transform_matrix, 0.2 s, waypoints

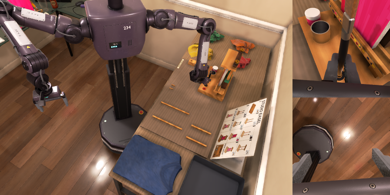R 321 -400 1158, 0 0 -100, 0 -100 0, 110. L 165 644 891, -18 79 -58, 98 22 0, 10. Base. Camera 999 -154 2000, -57 21 -80, 30 95 3
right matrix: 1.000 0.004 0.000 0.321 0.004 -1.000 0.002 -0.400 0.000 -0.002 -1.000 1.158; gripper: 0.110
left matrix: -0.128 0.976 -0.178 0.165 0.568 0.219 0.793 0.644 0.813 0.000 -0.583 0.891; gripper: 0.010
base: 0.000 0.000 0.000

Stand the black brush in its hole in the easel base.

right matrix: 1.000 0.004 0.000 0.321 0.004 -1.000 0.003 -0.400 0.000 -0.003 -1.000 1.158
left matrix: -0.128 0.974 -0.189 0.166 0.558 0.228 0.798 0.643 0.820 -0.004 -0.573 0.889; gripper: 0.000
